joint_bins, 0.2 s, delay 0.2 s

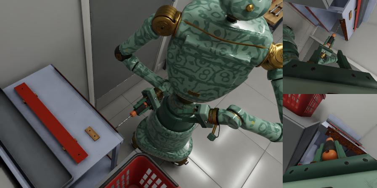R joints 5 38 -77 117 -30 -131 -79, 307 -232 910, 90 -44 -3, -28 -61 74, 33. L joints 57 37 -69 126 93 -61 97, 334 -35 1035, -4 -80 -60, 7 -60 80, 50. Torso joints 378. Base. Camera 870 -167 1838, -58 -7 -81, -31 94 14

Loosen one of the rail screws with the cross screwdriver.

117 128 139 129 113 146 209 0 128 128 128 128 128 128 128 117 128 128 128 128
